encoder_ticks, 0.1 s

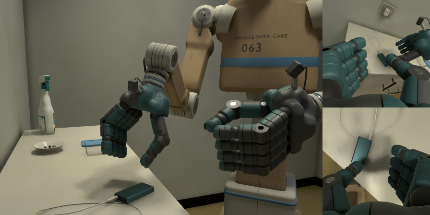R joints 21 7 106 -3 -102 92, 577 -272 92, 40 -14 -90, 2 -99 16, 65, tips 0 -47 180, 43 44 183, 14 44 183, -14 44 183, -43 44 183. L joints 23 1 88 62 -65 57, 627 -30 171, 44 -85 -28, -74 -53 42, 44, tips 0 36 180, 43 -34 184, 14 -34 184, -14 -34 184, -43 -34 184. Torso joints 547. Camera 1162 86 302, -90 -42 -14, -42 91 0
2291,2129,3252,2019,884,3089,65,0,-47,180,43,44,183,14,44,183,-14,44,183,-43,44,183,2306,2054,3052,2758,1308,2696,44,0,36,180,43,-34,184,14,-34,184,-14,-34,184,-43,-34,184,547

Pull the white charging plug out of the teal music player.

2335,2126,3200,2031,851,3160,66,0,-47,180,43,44,184,14,44,184,-14,44,184,-43,44,184,2307,2054,3051,2759,1308,2695,45,0,37,180,43,-34,183,14,-34,183,-14,-34,183,-43,-34,183,547
